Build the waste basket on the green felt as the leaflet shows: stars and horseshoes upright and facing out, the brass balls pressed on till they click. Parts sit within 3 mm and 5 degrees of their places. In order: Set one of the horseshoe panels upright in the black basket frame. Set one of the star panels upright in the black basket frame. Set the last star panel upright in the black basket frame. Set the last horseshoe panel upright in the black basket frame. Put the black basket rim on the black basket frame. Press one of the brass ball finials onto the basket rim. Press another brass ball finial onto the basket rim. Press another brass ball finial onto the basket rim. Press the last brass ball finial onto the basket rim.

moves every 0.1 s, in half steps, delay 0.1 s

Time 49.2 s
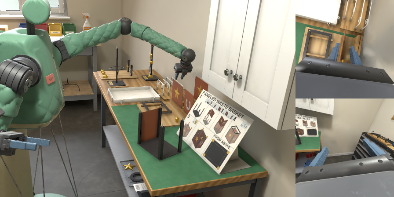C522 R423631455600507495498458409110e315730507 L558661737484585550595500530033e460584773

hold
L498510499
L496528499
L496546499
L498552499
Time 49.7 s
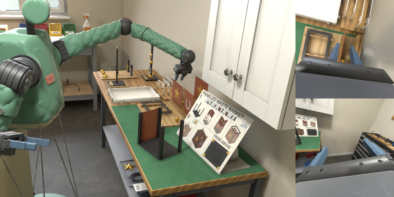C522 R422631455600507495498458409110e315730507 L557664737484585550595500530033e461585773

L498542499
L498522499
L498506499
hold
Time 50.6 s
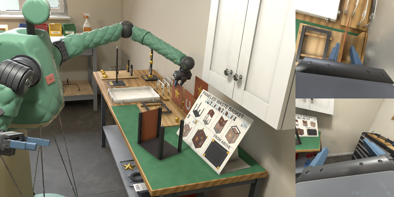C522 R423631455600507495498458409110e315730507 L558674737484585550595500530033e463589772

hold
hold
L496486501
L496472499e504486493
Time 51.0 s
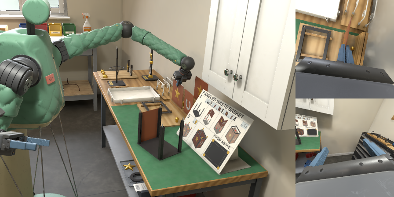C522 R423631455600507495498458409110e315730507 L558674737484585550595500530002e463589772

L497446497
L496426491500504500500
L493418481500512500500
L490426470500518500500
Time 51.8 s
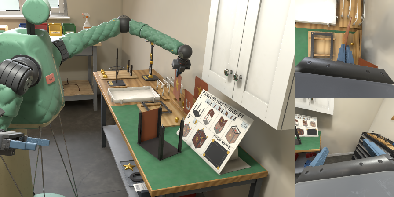C522 R423631455600507495498458409110e315730507 L555653729494585552599500511002e458580774

L480464445500538500500e497480495
L479466442499538502500e499486496
L480464443499536502500e499486496
L480466445500536500500e500484494
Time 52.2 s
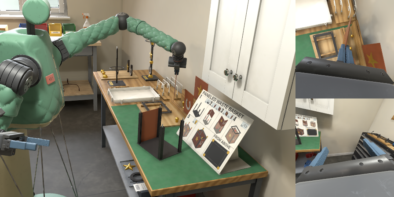C522 R423631455600507495498458409110e315730507 L551647717508586551598501482002e456576775

L480466443500538500500e499486496
L480466443500538500500e499486496
L479466442499538502500e502486492
L477466442499538502500e500484494
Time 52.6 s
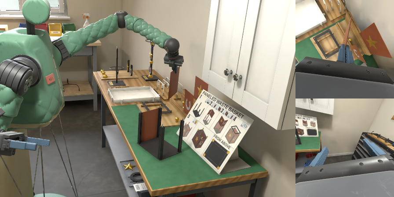C522 R423631455600507495498458409110e315730507 L547641705522586546590501456002e454573775

L479464442498538499500
L479464442500538500500
L479466442500538500500
L479466442500536500500
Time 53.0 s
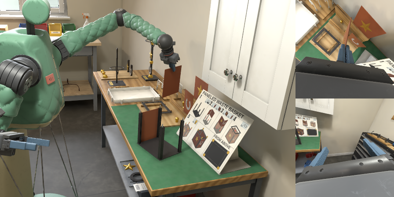C522 R423631455600507495498458409110e315730507 L543634693533586538573501432002e453570775

L479466442498538499500e500484492
L477464440500538500500
L477464442500538500500
L477466440500538500500
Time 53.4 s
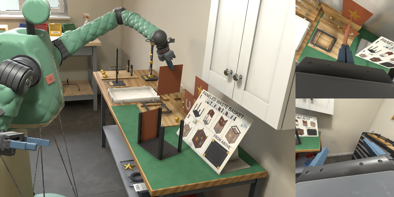C522 R423631455600507495498458409110e315730507 L539628681542587527552501415002e452567774

L477466442498538499500
L477466442498538499500e505488489
L481468441500538500500e508486486
L483472439500536500500e513490483
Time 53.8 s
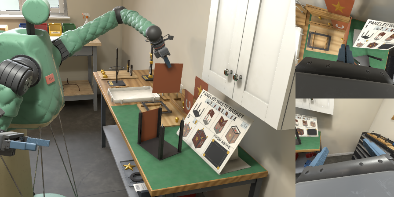C522 R423631455600507495498458409110e315730507 L534622668548587513526500403002e452565773

L490480437500536500500e518494480
L497484435500538500500e523496475
L504490433500538500500e528498473
L506494433499538502500e531502469
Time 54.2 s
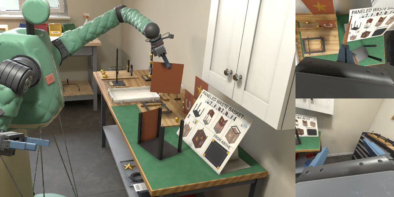C522 R423631455600507495498458409110e315730507 L533618654549587499498500400002e455563769

L506494431500538500500e534504468
L508494434500538500500e534504466
L506494433500538500500e535504464
L506496433500538500500e535508462
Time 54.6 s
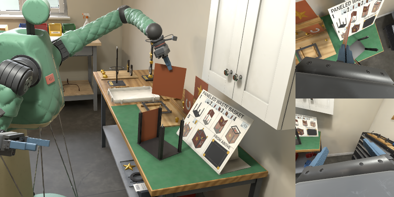C522 R423631455600507495498458409110e315730507 L535618639546588486470500405002e461563763

L506496433500538500500e538512461
L506494433500538500500e538510459
L507494436500536500500e536510458
L505496435500538500500e537514456
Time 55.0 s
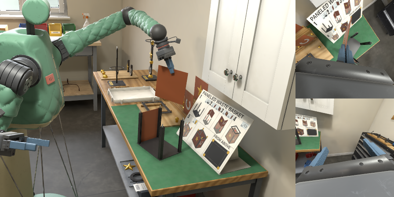C522 R423631455600507495498458409110e315730507 L537618624540588474445500417002e468565756

L504500439500536500500e536518458
L505502445500532500500e536518460
L503510459500524500500e529520469
L499514473498516499500e521518477
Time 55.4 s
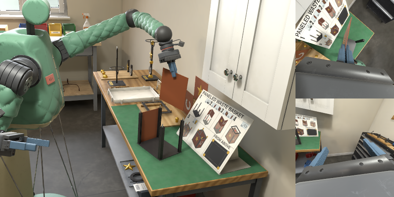C522 R423631455600507495498458409110e315730507 L538619611531588465425500434002e475567748

L499512489500508500500
L498508501
L497500503
L497498503498500499500
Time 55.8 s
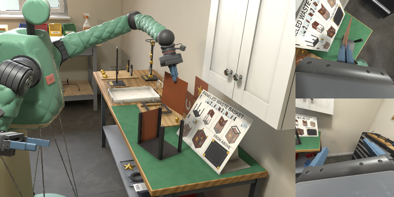C522 R423631455600507495498458409110e315730507 L539623607528589463420500440002e478569745

hold
L497494503
hold
hold
L496494505
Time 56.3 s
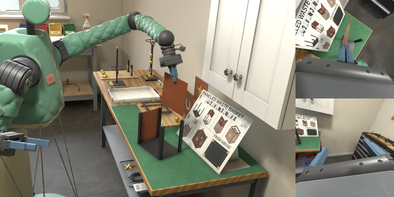C522 R423631455600507495498458409110e315730507 L539623607528588462420500440002e478570745

hold
L496494505
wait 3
L497496503
L497500503
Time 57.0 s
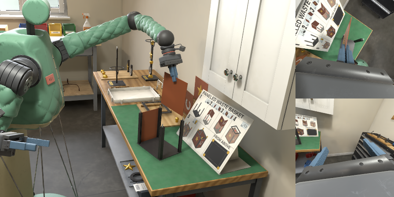C522 R423631455600507495498458409110e315730507 L539623607528588462420500440002e478570746

L496502505
L498504506
L498506506
L497508503
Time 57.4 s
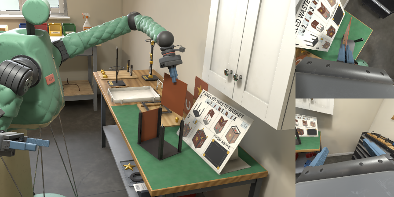C522 R423631455600507495498458409110e315730507 L539625607528588462420500440002e478571746

L495506503
L496506501
L497506503
L497506503
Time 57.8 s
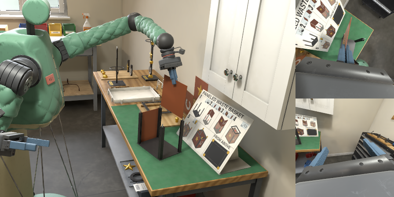C522 R423631455600507495498458409110e315730507 L539628607528588462420500440002e478572746

L498504501
L500504500
L500502500
L500500500
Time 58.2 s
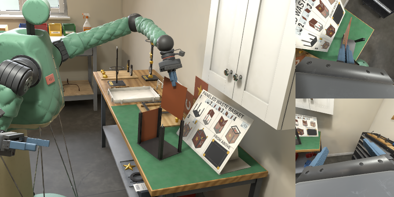C522 R423631455600507495498458409110e315730507 L539630607528588462420500440002e479573746

L498500501497500497500
L496502505495500496500
L494502507493500494500
L494502507
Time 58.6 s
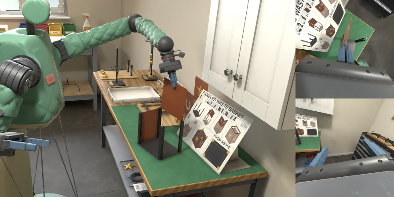C522 R423631455600507495498458409110e315730507 L539631607529588462420500440002e479574746

L494502507495500496500
L494504507
L493504509497500497500
L494502507e499504504
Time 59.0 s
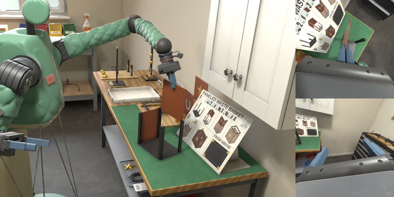C522 R423631455600507495498458409110e315730507 L538633608531586459420500440002e478576749

L494500507498500499500e500500500
hold
hold
hold
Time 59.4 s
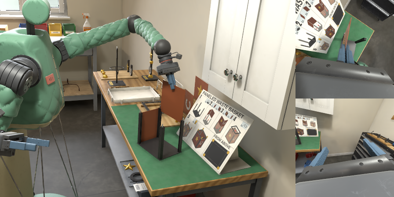C522 R423631455600507495498458409110e315730507 L537634609531585458420500440002e477576750

L497504503
L496516505
L496538505
L496560505
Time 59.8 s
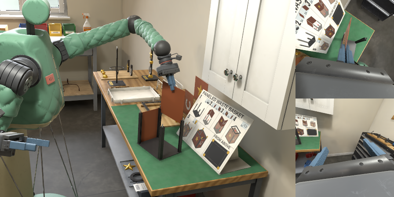C522 R423631455600507495498458409110e315730507 L537636609531585458420500440002e477577750

L495576505e514538494
L495584503e514538494
L497582503e515538492
L497584503e515542492
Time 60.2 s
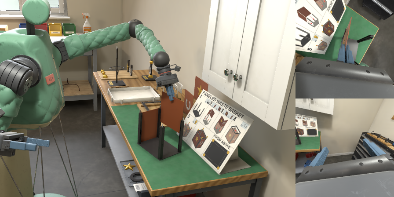C522 R423631455600507495498458409110e315730507 L537652609532585458420500440002e479584750

L497574503e515544490
L495566503e512538493
L495546503e511530491
L495530503e508522492
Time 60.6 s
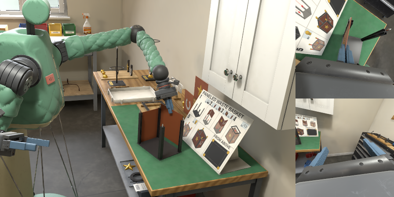C522 R423631455600507495498458409110e315730507 L537670609531585458420500440002e482592749

L497512503e507512491
L497504503e504506495
Le504504493
hold
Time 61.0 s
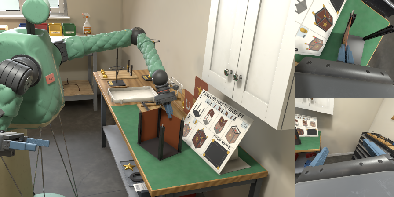C522 R422631455600507495498458409110e315730507 L537675609532585458420500440002e483595748

hold
hold
L498500501500500500531
hold
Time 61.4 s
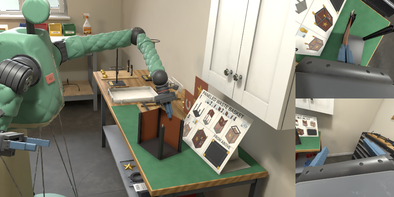C522 R423631455600507495498458409110e315730508 L537675609531585458420500440002e483595749

hold
hold
hold
hold
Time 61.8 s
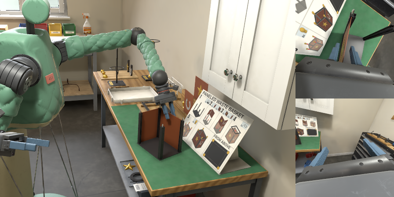C522 R423631455600507495498458409110e315730508 L537675609531585458420500440033e483595748

L497494503
L498486501
L499472502
L499450504e496478499
L500432506e490466508
